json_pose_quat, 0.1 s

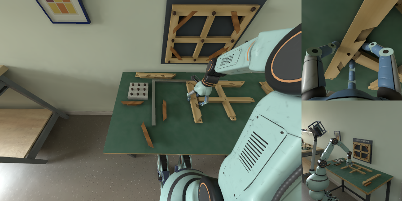R 426 -80 15, -1 2 -100, 1 -100 -2, 62, tips 0 -42 147, 32 20 146, -31 20 146. Base. Camera 49 211 560, 55 1 -83, 1 -100 0
{"arm": {"position": [0.426, -0.080, 0.015], "rotation": [0.011, -1.000, -0.005, 0.003], "gripper": 0.062, "thumb": [0.000, -0.042, 0.147], "index": [0.032, 0.020, 0.146], "middle": [-0.031, 0.020, 0.146]}, "base": [0.000, 0.000, 0.000]}

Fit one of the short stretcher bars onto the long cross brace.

{"arm": {"position": [0.426, -0.093, 0.015], "rotation": [0.010, -1.000, -0.005, 0.002], "gripper": 0.064, "thumb": [0.000, -0.042, 0.146], "index": [0.034, 0.020, 0.146], "middle": [-0.033, 0.021, 0.146]}}
